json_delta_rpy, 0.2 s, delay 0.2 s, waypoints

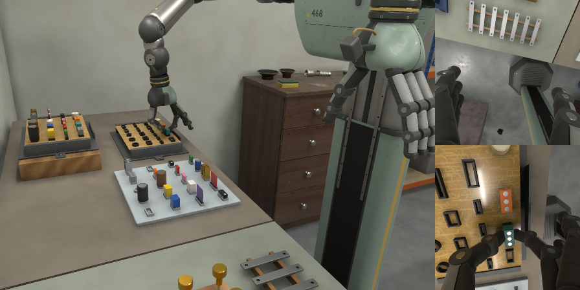R 379 -422 44, -11 1 -99, -98 14 11, 6, tips 0 -11 143, 23 78 145, 0 13 146, -23 78 145. L 398 312 273, 0 1 -100, 0 -100 -1, 126, tips 0 76 145, 23 -74 147, 0 -74 147, -23 -74 147. Base. Camera 860 598 433, -52 -77 -37, -84 55 3

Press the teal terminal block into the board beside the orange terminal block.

{"right": {"position": {"x": 1.1, "y": 1.7, "z": -8.0}, "rotation": {"roll": 0.2, "pitch": 1.6, "yaw": 0.0}, "grip": 0.00, "thumb": {"thumb_x": 0.0, "thumb_y": 29.6, "thumb_z": -18.9}, "index": {"index_x": 0.0, "index_y": -0.1, "index_z": 0.1}, "middle": {"middle_x": 0.0, "middle_y": -47.2, "middle_z": -37.2}, "ring": {"ring_x": 0.0, "ring_y": -0.1, "ring_z": 0.1}}, "left": {"position": {"x": 2.8, "y": 0.6, "z": 0.0}, "rotation": {"roll": -0.4, "pitch": -0.1, "yaw": 0.1}}, "base": {"forward": 0.2, "left": -0.1, "turn_left": 0.0}}
